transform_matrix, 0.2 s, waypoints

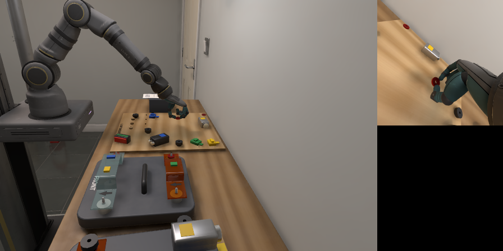R 570 -35 65, 1 0 -100, 99 -12 1, 7, tips 14 24 91, 15 52 91, 6 37 55. Base. Camera 478 -911 424, 14 90 -40, 99 -14 5
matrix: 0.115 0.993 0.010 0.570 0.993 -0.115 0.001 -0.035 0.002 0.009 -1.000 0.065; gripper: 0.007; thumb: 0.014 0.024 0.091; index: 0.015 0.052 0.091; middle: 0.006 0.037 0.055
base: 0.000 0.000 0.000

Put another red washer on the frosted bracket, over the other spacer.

matrix: 0.121 0.993 0.001 0.535 0.993 -0.121 -0.002 -0.113 -0.002 0.001 -1.000 0.083; gripper: 0.000; thumb: 0.014 0.028 0.089; index: 0.016 0.048 0.089; middle: 0.005 0.037 0.055
